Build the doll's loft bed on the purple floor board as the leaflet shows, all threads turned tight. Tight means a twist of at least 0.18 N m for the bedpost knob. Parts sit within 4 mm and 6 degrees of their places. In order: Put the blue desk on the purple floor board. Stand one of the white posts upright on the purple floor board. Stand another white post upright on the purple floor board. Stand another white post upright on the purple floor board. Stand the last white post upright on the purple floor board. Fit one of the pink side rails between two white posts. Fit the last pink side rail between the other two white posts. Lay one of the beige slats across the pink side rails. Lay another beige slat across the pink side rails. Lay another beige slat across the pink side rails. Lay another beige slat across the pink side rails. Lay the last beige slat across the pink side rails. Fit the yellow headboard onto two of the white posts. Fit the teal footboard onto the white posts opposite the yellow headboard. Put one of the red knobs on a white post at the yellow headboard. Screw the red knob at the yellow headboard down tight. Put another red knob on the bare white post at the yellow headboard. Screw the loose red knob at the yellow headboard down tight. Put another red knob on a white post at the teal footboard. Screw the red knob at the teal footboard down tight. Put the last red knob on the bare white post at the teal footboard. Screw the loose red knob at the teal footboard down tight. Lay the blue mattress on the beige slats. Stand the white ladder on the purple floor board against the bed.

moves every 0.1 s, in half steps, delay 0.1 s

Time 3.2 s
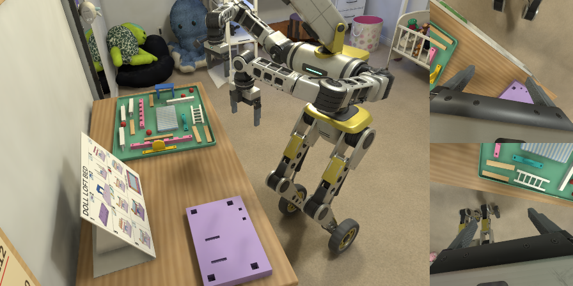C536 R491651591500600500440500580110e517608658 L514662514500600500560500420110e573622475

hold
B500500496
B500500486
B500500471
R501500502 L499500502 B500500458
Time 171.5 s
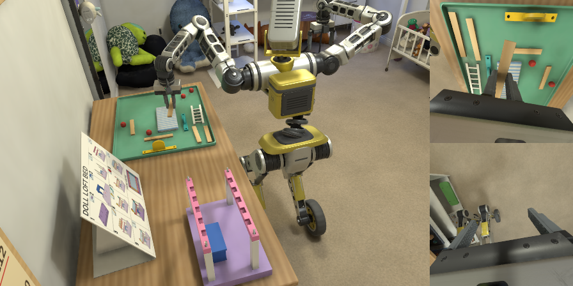C536 R626671687500600500597500524110e677628637 L437684580497599511400498496019e472617638

L533480430503430491500
L534480432503430491500
L534478432503432491500
L534478432503432491500
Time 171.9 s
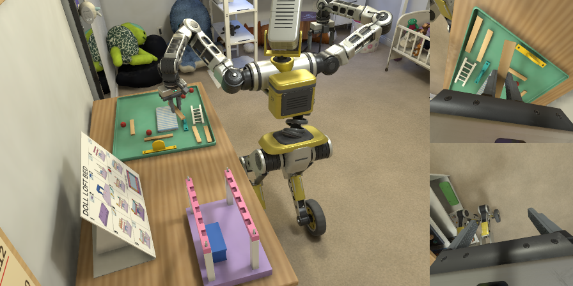C536 R626671687500600500597500524110e677628637 L445680564497599513417505445019e462617629

L533480430503432491500
L534480432503432491500
L532480432503432491500e461504426
L532480432505432490500
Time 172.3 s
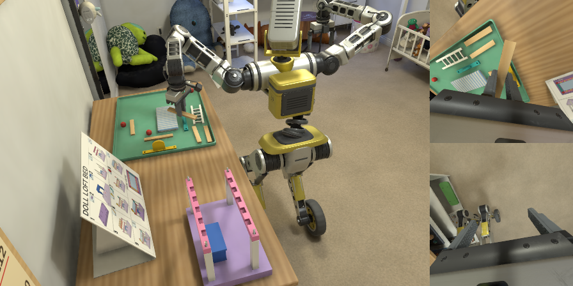C536 R626671687500600500597500524110e677628637 L452675549497599514456512411019e451618615

L534480432505432490500
L532482438503438491500e478508425
L526484446502448491500e496490438
L519488459502460493500e503488453
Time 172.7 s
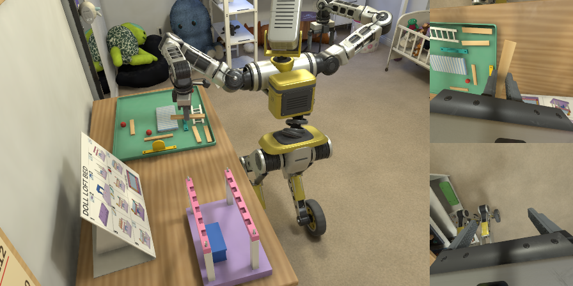C536 R626671687500600500597500524110e677628637 L459671535496599516505517402019e444620598

L514492471503470495500
L508496485501484498500
L503498495
hold
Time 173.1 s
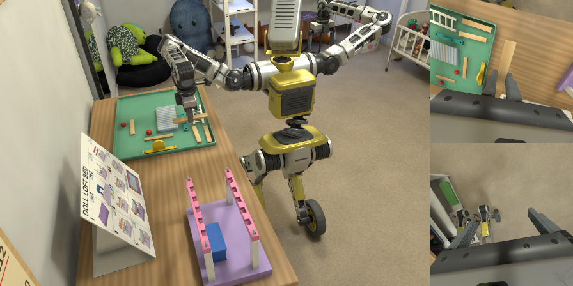C536 R626671687500600500597500524110e677628637 L462669530496598517523518404019e445618590

hold
B497500500
B492500500
B484500500
B475500499
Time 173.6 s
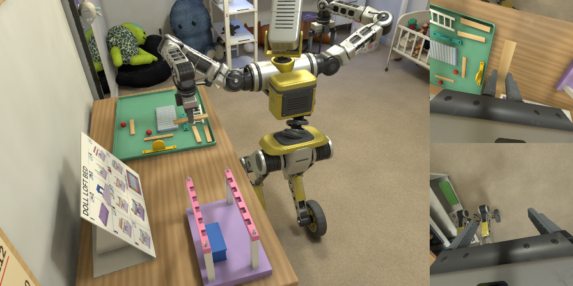C536 R626671685500600500597500524110e677628636 L462669528496598517523517404019e445618588

B467500499
B460500499
B453500499
L499500498 B447500498
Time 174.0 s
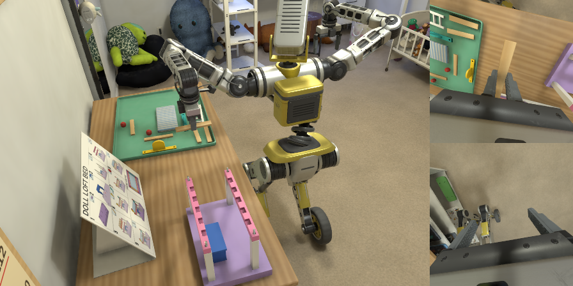C536 R630671672500600500597500524110e680628622 L465669515496598517523517404019e448618575

B442500498
B438500498
B435500498
B432500498
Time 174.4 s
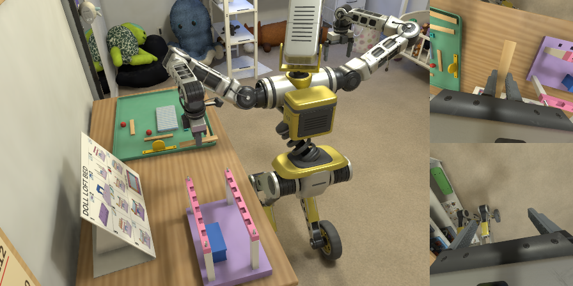C536 R637671643500600500597500523110e687628597 L472669488496598517522517404019e454618551

B431500498
B431500498
B432500499
B434500499
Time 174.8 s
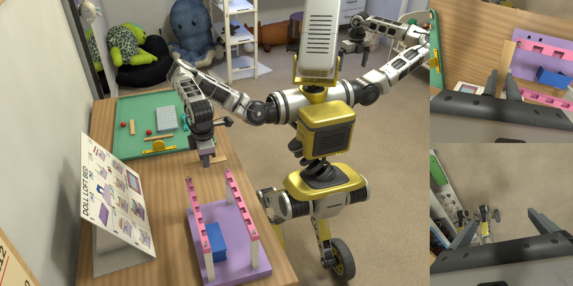C536 R645671613500600500597500522110e694628567 L478669458496598517522518404019e461618522

B436501498
B440501498
B445500498
B451500499
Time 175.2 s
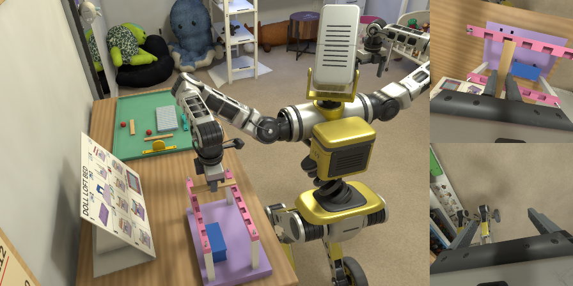C536 R651671586500600500598500522110e700628538 L484669432496598517521518404019e467618495

B457500499
B465500499
B472500499
B480500499
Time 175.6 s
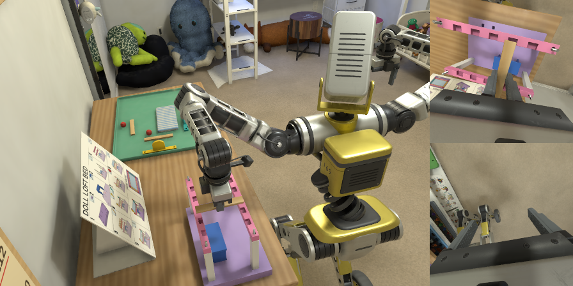C536 R655671568500600500598500522110e705628519 L488669415496598517521518404019e472618477

B488500500
hold
hold
hold
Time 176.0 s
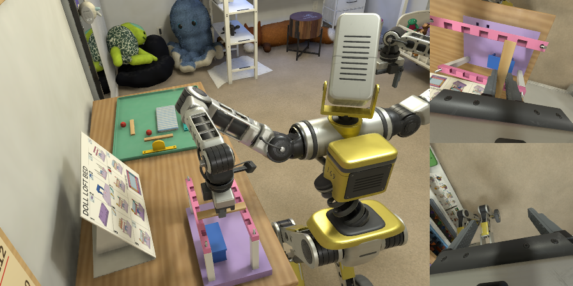C536 R656671564500600500598500522110e706628513 L489669410496598517521518404019e473618471

hold
hold
L508510485
L514520471500498500500
L514526471
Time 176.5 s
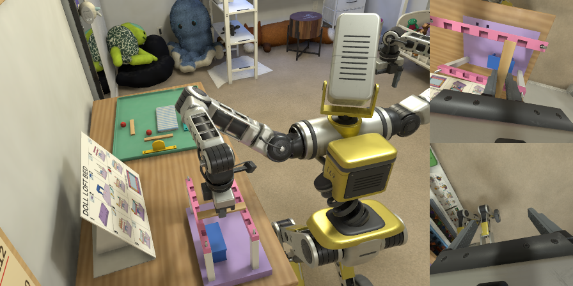C536 R656671564500600500598500522110e706628513 L490670410496598517521518404019e473618470

L509524481500498500500
L505518490
L503512495
hold
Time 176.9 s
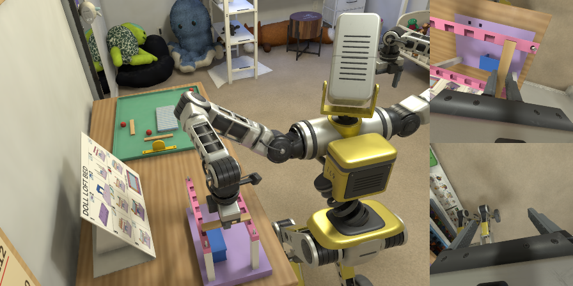C536 R656671564500600500598500522110e706628513 L492675405496598518522518404019e472619464

hold
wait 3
L501500502
hold
hold
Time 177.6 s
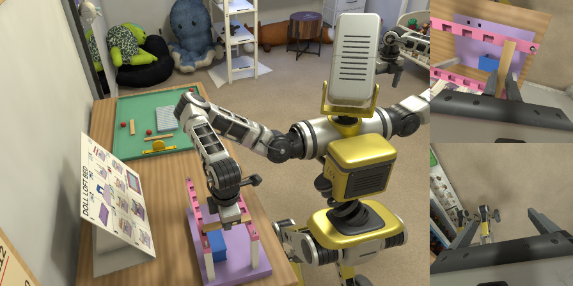C536 R656671564500600500598500522110e706628513 L492675405496598517522518404019e472619464

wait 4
L498502499498498501500
L496506499
L496508499
L498508499
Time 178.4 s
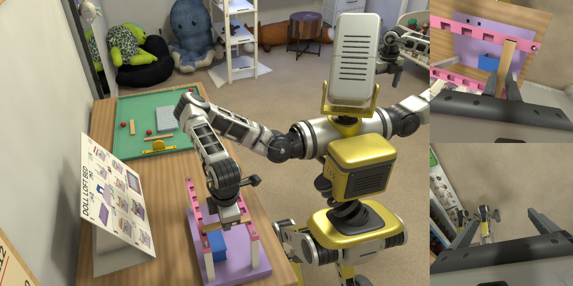C536 R656671564500600500598500522110e706628513 L491676405495599517523517404019e472620464

L500508500
L500508500
L499504498
L501502498498500501500
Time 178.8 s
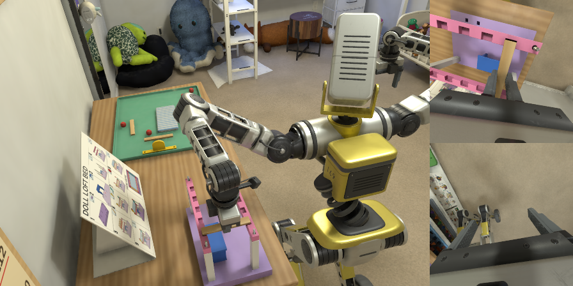C536 R656671564500600500598500522110e706628513 L491678405495599517523517404019e472620464

L501504498496500499500
L500506500491500498500
L501508502482500495500
L501506502473500493500
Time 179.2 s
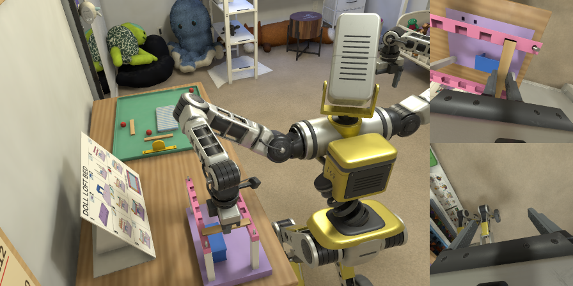C536 R656671564500600500598500522110e706628513 L491679404496599511523512403019e471621466

L501504502482500495500
hold
L500500500500500500500
hold
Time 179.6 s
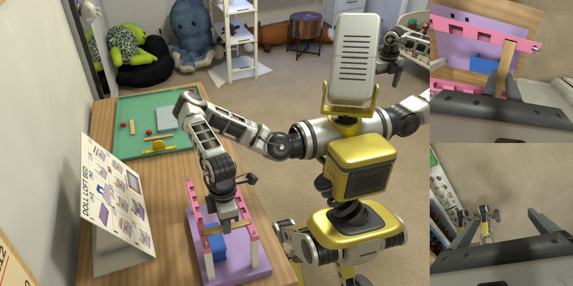C536 R656671564500600500598500522110e706628513 L491680405499600501523501403019e470624473

L500500500
L499504498
L500506500498500501500
hold
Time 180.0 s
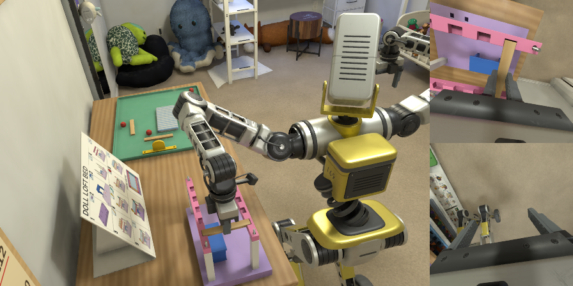C536 R656671564500600500598500522110e706628513 L491680404499600500523500403019e470624473

hold
L498502501500500500500
hold
hold
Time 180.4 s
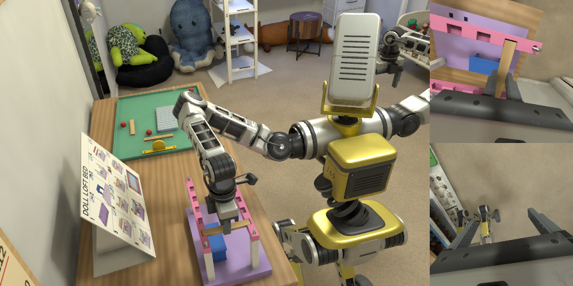C536 R656671564500600500598500522110e706628513 L491680405500600499523499403019e470624474

L500500500500500500515
hold
hold
hold
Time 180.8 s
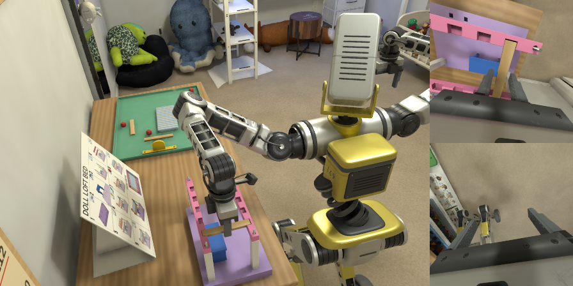C536 R656671564500600500598500522110e706628513 L491680405500600499523499403034e470624474

L500498500
L499480502500502500500
L498464509500508500500
L494466531500524500500
L489476555500544500500
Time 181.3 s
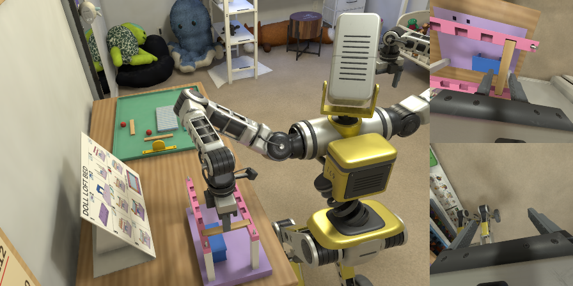C536 R656671564500600500598500522110e706628513 L491675406500600499518499402034e471623475

L486484573500558500500
L482490580500566500500
L471494577500568500500
L458494569500568500500
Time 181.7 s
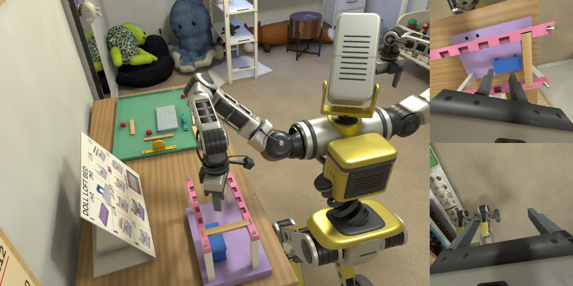C536 R656671564500600500598500522110e706628513 L487672422499600499473499404034e478619492

L447492568502568499500
L444492573501568498500
L445492583500568500500
L449494590500568500500
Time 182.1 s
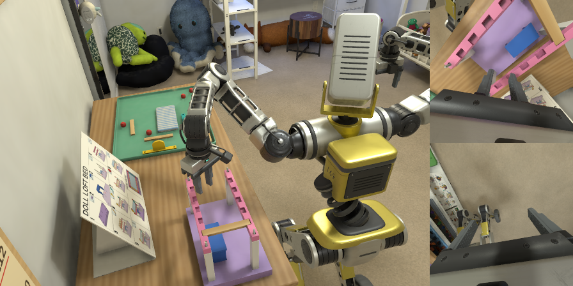C536 R656671564500600500598500522110e706628513 L476671438500600499428499430034e488618508

L458494598500568500500
L466498604502568499500e573500551
L476508609502568501500
L485520611502568501500
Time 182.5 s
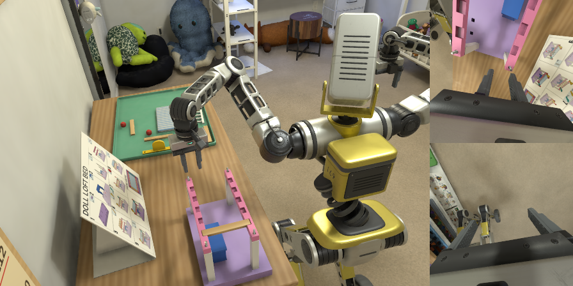C536 R656671564500600500598500522110e706628513 L467670460500600499403500476034e503619521

L496528607500568500500
L505530603500568500500
L514532598502568499500
L519532592502568499500e573508516
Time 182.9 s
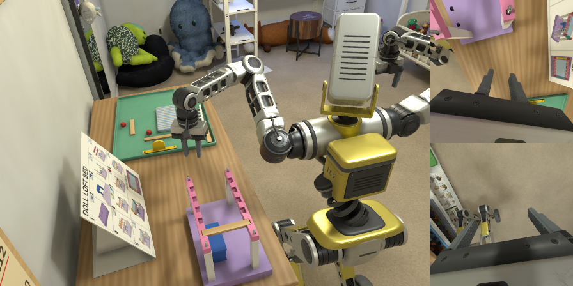C536 R656671564500600500598500522110e706628513 L467677484500600499404500528034e520623531

L522530583502568499500
L525530576502568499500
L520530573500568500500
L514530575500568500500
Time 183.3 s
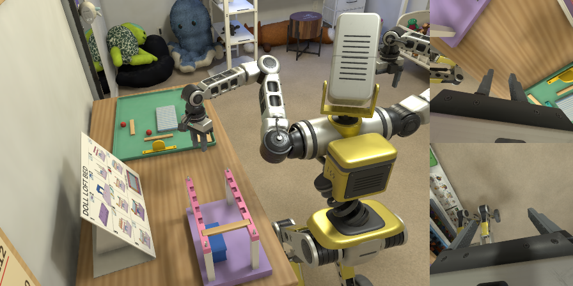C536 R656671564500600500598500522110e706628513 L471684502500600499432501573034e535626534

L500532579502568499500
L489532584502568499500
L486530587502570499500e503508503
L484530588502570499500e497508503
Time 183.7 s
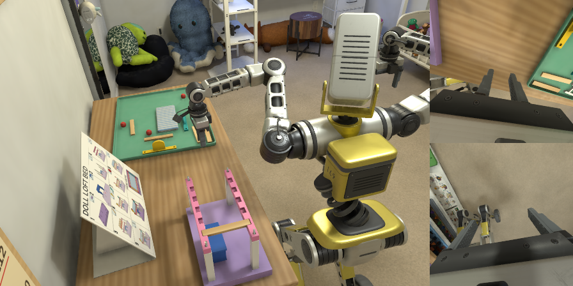C536 R656671564500600500598500522110e706628513 L471690518500600499471501596034e541630535

L484530586500568500500e492514507
L484532588500566500500e486514508
L484532588502568499500
L484532586502568499500
